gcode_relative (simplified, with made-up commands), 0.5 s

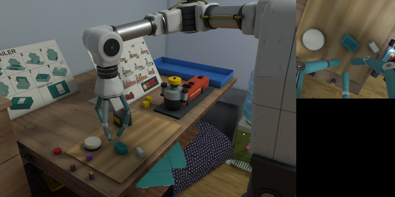R 473 6 851, 0 0 -100, -100 5 0, 25, tips 0 -19 199, 16 9 200, -16 9 199. Base. Camera -3 468 1297, 53 -73 -44, -81 -59 0

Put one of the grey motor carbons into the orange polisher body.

G91 G1 X-4.3 Y84.3 Z-37.2 A-0.1 B0.0 C-1.3 S25.0
